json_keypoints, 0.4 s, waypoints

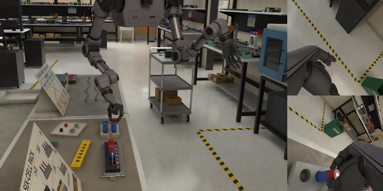R 265 -294 72, 22 -31 -92, 81 59 0, 19, tips 15 30 124, 22 64 125, 5 64 125, -11 40 61, -27 38 56. L 526 349 388, 81 -4 -58, 45 -61 66, 96, tips 15 12 123, 26 -105 124, 5 -106 125, -16 -106 122, -40 -102 103. Base. Camera 1660 -983 672, -81 51 -29, 53 85 2
{"right": {"points": [238.4, -257.3, 182.9, 249.1, -305.9, 72.0, 281.0, -282.7, 71.9], "thumb": [15.3, 29.8, 123.9], "index": [22.0, 64.4, 125.3], "middle": [5.0, 64.1, 125.1], "ring": [-11.4, 40.0, 60.9], "little": [-27.2, 37.9, 55.8]}, "left": {"points": [428.9, 353.6, 458.6, 552.0, 313.6, 426.6, 500.3, 384.0, 350.2], "thumb": [15.0, 12.0, 123.1], "index": [25.9, -105.4, 124.4], "middle": [5.0, -106.2, 125.3], "ring": [-16.1, -106.4, 121.7], "little": [-39.7, -102.0, 103.2]}, "base": [0.0, 0.0, 0.000]}

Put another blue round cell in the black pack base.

{"right": {"points": [267.9, -293.7, 237.8, 281.4, -339.0, 126.8, 302.5, -325.7, 126.7], "thumb": [15.9, 38.7, 121.6], "index": [22.1, 59.6, 124.1], "middle": [5.0, 58.4, 123.2], "ring": [-11.4, 40.5, 57.7], "little": [-27.2, 38.9, 52.8]}, "left": {"points": [429.0, 353.4, 458.6, 552.0, 313.4, 426.6, 500.4, 383.8, 350.2], "thumb": [15.0, 11.9, 123.1]}}
